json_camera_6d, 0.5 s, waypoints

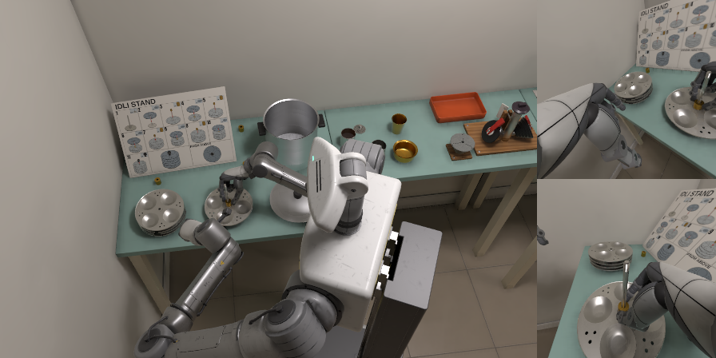R -145 74 1816, -15 88 44, -92 -29 27, 10, tips 15 32 134, 17 67 136, 7 47 75, -11 44 67. L -216 184 1636, 16 38 91, 90 32 -29, 61, tips 10 2 134, 16 -104 135, 7 -47 80, -11 -43 72. Base. Camera 1564, -5 -59 -81
{"right": {"position": [-0.145, 0.074, 1.816], "rotation": [-0.367, 0.362, -0.857, -0.917, -0.294, 0.269], "gripper": 0.010, "thumb": [0.015, 0.032, 0.134], "index": [0.017, 0.067, 0.136], "middle": [0.007, 0.047, 0.075], "ring": [-0.011, 0.044, 0.067]}, "left": {"position": [-0.216, 0.184, 1.636], "rotation": [0.407, -0.868, 0.286, 0.899, 0.324, -0.295], "gripper": 0.061, "thumb": [0.010, 0.002, 0.134], "index": [0.016, -0.104, 0.135], "middle": [0.007, -0.047, 0.080], "ring": [-0.011, -0.043, 0.072]}, "base": [0.000, 0.000, 0.000]}

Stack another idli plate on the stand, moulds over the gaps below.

{"right": {"position": [-0.176, 0.026, 1.825], "rotation": [-0.310, 0.427, -0.849, -0.943, -0.250, 0.218], "gripper": 0.026, "thumb": [0.014, 0.019, 0.134], "index": [0.017, 0.081, 0.136], "middle": [0.006, 0.047, 0.078], "ring": [-0.011, 0.043, 0.070]}, "left": {"position": [-0.294, 0.170, 1.675], "rotation": [0.138, -0.914, 0.383, 0.986, 0.093, -0.135], "gripper": 0.060, "thumb": [0.010, 0.001, 0.133], "index": [0.016, -0.104, 0.135], "middle": [0.007, -0.047, 0.081], "ring": [-0.011, -0.043, 0.072]}, "base": [0.000, 0.000, 0.000]}
